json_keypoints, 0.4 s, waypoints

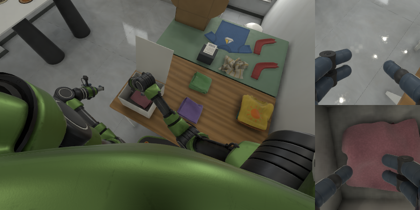R 442 186 94, 15 2 -99, -32 -95 -7, 37, tips 0 -28 145, 12 26 147, -12 26 147. L 409 458 134, 63 27 -73, 22 -96 -17, 40, tips 0 29 146, 12 -28 146, -12 -28 147. Base. Camera 87 10 821, 35 5 -93, 15 -99 0
{"right": {"points": [424.4, 183.1, 212.5, 451.4, 212.7, 95.9, 433.3, 159.0, 91.9], "thumb": [0.0, -27.8, 145.2], "index": [11.5, 26.4, 146.8], "middle": [-11.5, 25.9, 146.9]}, "left": {"points": [333.9, 425.6, 222.0, 415.8, 429.3, 129.3, 402.6, 487.1, 139.5], "thumb": [0.0, 29.2, 145.6], "index": [11.5, -28.2, 146.3], "middle": [-11.5, -27.9, 146.6]}, "base": [0.0, 0.0, 0.000]}

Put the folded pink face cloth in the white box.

{"right": {"points": [422.5, 90.6, 305.5, 434.6, 121.7, 186.7, 416.0, 67.8, 184.4], "thumb": [0.0, -28.0, 145.2], "index": [11.5, 26.7, 146.8], "middle": [-11.5, 26.2, 146.9]}, "left": {"points": [333.9, 425.3, 222.1, 415.8, 429.1, 129.4, 402.6, 486.8, 139.6], "thumb": [0.0, 28.8, 145.6], "index": [11.5, -27.8, 146.3], "middle": [-11.5, -27.5, 146.5]}, "base": [0.1, 0.0, 0.000]}
